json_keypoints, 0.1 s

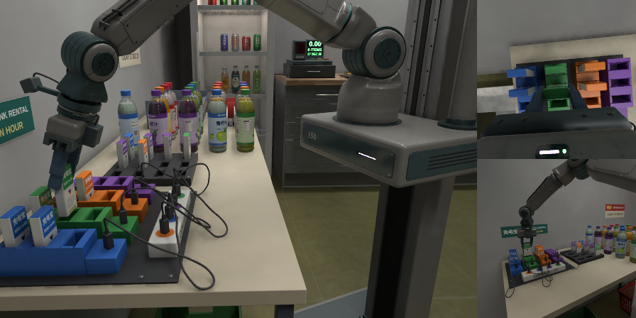R 757 -6 131, 32 -13 -94, -37 -93 0, 46. Base. Camera 706 686 357, -38 -87 -30, -92 40 0
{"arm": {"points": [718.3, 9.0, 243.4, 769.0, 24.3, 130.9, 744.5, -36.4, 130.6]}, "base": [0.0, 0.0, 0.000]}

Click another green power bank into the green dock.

{"arm": {"points": [718.6, 9.1, 223.4, 767.4, 19.8, 110.9, 746.7, -31.7, 110.7]}, "base": [0.1, 0.0, 0.000]}
